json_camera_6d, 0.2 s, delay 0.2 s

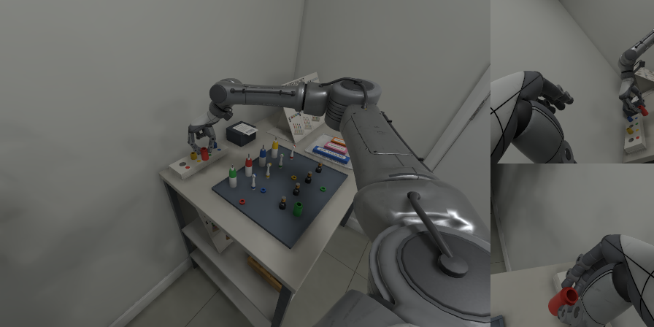R -154 -51 727, 0 80 59, -100 0 0, 19, tips 15 31 134, 25 67 135, 7 66 135, -11 46 60. L -460 8 284, 21 22 95, -29 94 -16, 104, tips 9 10 133, 25 -112 135, 6 -113 135, -11 -113 131. Base. Head -32 37. Camera 548, 0 -80 -61
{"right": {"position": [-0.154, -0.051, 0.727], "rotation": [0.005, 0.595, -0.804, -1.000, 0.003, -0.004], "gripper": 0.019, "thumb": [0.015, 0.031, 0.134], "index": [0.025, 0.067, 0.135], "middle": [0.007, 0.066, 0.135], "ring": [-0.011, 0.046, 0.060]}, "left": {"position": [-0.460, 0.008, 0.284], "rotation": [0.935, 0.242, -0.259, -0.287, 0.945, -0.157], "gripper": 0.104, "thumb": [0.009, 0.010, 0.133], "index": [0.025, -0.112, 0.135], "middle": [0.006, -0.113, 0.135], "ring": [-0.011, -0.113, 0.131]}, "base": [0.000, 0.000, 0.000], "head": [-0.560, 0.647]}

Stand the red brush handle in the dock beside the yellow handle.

{"right": {"position": [-0.242, -0.053, 0.784], "rotation": [0.002, 0.606, -0.795, -1.000, -0.005, -0.006], "gripper": 0.004, "thumb": [0.016, 0.046, 0.130], "index": [0.024, 0.058, 0.132], "middle": [0.007, 0.061, 0.133], "ring": [-0.011, 0.046, 0.060]}, "left": {"position": [-0.460, 0.008, 0.284], "rotation": [0.935, 0.242, -0.260, -0.288, 0.945, -0.156], "gripper": 0.104, "thumb": [0.009, 0.010, 0.133], "index": [0.025, -0.112, 0.135], "middle": [0.006, -0.113, 0.135], "ring": [-0.011, -0.113, 0.131]}, "base": [0.000, 0.000, 0.000], "head": [-0.559, 0.647]}
